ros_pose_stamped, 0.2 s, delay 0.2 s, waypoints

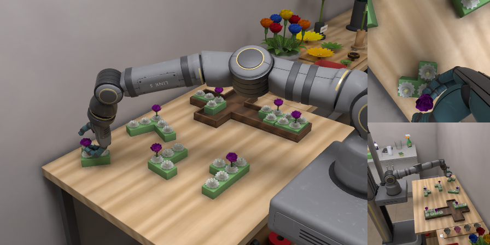R 684 239 71, 86 15 -48, -48 -8 -88, 30, tips 12 18 104, 18 61 106, 4 61 105. Base. Camera -125 756 647, 58 -64 -49, -75 -67 -1
pose: {position: {x: 0.6844, y: 0.2386, z: 0.0711}, orientation: {x: -0.660, y: 0.553, z: -0.327, w: 0.390}}
gripper: {position: 0.0303}
thumb: {thumb_x: 0.0121, thumb_y: 0.0180, thumb_z: 0.1043}
index: {index_x: 0.0180, index_y: 0.0610, index_z: 0.1056}
middle: {middle_x: 0.0037, middle_y: 0.0607, middle_z: 0.1051}
base: {forward: 0.0000, left: 0.0000, turn_left: 0.000}

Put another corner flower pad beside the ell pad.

pose: {position: {x: 0.6849, y: 0.2388, z: 0.0702}, orientation: {x: -0.659, y: 0.553, z: -0.328, w: 0.390}}
gripper: {position: 0.0296}
thumb: {thumb_x: 0.0127, thumb_y: 0.0193, thumb_z: 0.1043}
index: {index_x: 0.0180, index_y: 0.0590, index_z: 0.1055}
middle: {middle_x: 0.0038, middle_y: 0.0599, middle_z: 0.1050}
